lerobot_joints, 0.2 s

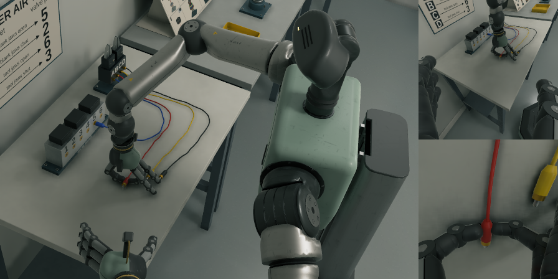R joints 82 24 -109 84 -68 2 -33, 512 -125 0, -11 4 -99, -99 -5 11, 7, tips 0 -15 126, 23 90 139, 0 10 129, -23 88 141. L joints -38 60 54 130 -61 36 137, 399 288 320, 39 -84 -37, -92 -35 -18, 126, tips 0 76 145, 23 -74 147, 0 -74 147, -23 -74 147. Torso joints 812. Base. Camera 178 942 1333, 7 -71 -70, -97 -22 12
{"right_j1.pos": 82.1, "right_j2.pos": 24.3, "right_j3.pos": -109.1, "right_j4.pos": 84.2, "right_j5.pos": -67.9, "right_j6.pos": 1.9, "right_j7.pos": -32.8, "right_grip.pos": 5, "right_thumb_x.pos": 0.0, "right_thumb_y.pos": -14.8, "right_thumb_z.pos": 126.1, "right_index_x.pos": 23.0, "right_index_y.pos": 90.0, "right_index_z.pos": 139.3, "right_middle_x.pos": 0.0, "right_middle_y.pos": 9.5, "right_middle_z.pos": 129.2, "right_ring_x.pos": -23.0, "right_ring_y.pos": 88.1, "right_ring_z.pos": 140.6, "left_j1.pos": -37.9, "left_j2.pos": 59.6, "left_j3.pos": 54.4, "left_j4.pos": 129.6, "left_j5.pos": -61.0, "left_j6.pos": 35.8, "left_j7.pos": 136.8, "left_grip.pos": 100, "left_thumb_x.pos": 0.0, "left_thumb_y.pos": 75.8, "left_thumb_z.pos": 144.9, "left_index_x.pos": 23.0, "left_index_y.pos": -74.1, "left_index_z.pos": 146.5, "left_middle_x.pos": 0.0, "left_middle_y.pos": -74.1, "left_middle_z.pos": 146.5, "left_ring_x.pos": -23.0, "left_ring_y.pos": -74.1, "left_ring_z.pos": 146.5, "t1.pos": 812.4, "forward.pos": 0.0, "left.pos": 0.0, "turn_left.pos": 0.0}

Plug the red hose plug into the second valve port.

{"right_j1.pos": 84.2, "right_j2.pos": 27.4, "right_j3.pos": -106.7, "right_j4.pos": 89.2, "right_j5.pos": -69.2, "right_j6.pos": 0.7, "right_j7.pos": -27.9, "right_grip.pos": 0, "right_thumb_x.pos": 0.0, "right_thumb_y.pos": 0.2, "right_thumb_z.pos": 117.2, "right_index_x.pos": 23.0, "right_index_y.pos": 88.3, "right_index_z.pos": 140.4, "right_middle_x.pos": 0.0, "right_middle_y.pos": -15.8, "right_middle_z.pos": 109.9, "right_ring_x.pos": -23.0, "right_ring_y.pos": 89.2, "right_ring_z.pos": 139.6, "left_j1.pos": -37.9, "left_j2.pos": 59.5, "left_j3.pos": 54.5, "left_j4.pos": 129.7, "left_j5.pos": -61.1, "left_j6.pos": 35.8, "left_j7.pos": 136.8, "left_grip.pos": 100, "left_thumb_x.pos": 0.0, "left_thumb_y.pos": 75.8, "left_thumb_z.pos": 144.9, "left_index_x.pos": 23.0, "left_index_y.pos": -74.1, "left_index_z.pos": 146.5, "left_middle_x.pos": 0.0, "left_middle_y.pos": -74.1, "left_middle_z.pos": 146.5, "left_ring_x.pos": -23.0, "left_ring_y.pos": -74.1, "left_ring_z.pos": 146.5, "t1.pos": 812.4, "forward.pos": 0.0, "left.pos": 0.0, "turn_left.pos": 0.0}
